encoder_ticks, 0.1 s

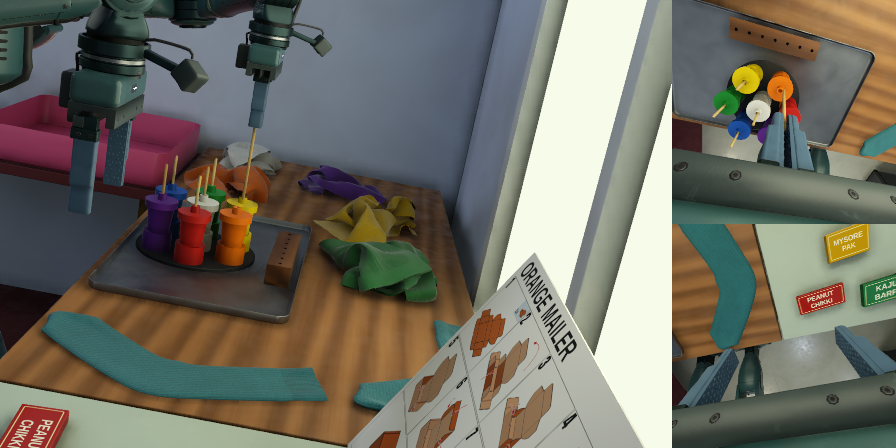R joints 96 79 -80 112 -82 104 -145, 378 -380 1033, 0 0 -100, 0 -100 0, 110. L joints 96 38 -81 95 96 -102 59, 476 162 1035, 0 0 -100, 1 -100 0, 4. Torso joints 376. Base. Camera 610 -1282 1292, 2 96 -27, 98 3 18
3144,2945,1138,3328,1110,3236,395,110,3138,2475,1122,3129,3140,892,2719,4,376,0,0,2048

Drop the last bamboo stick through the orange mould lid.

3144,2945,1138,3328,1109,3237,395,110,3133,2494,1126,3153,3146,891,2725,0,376,0,0,2048
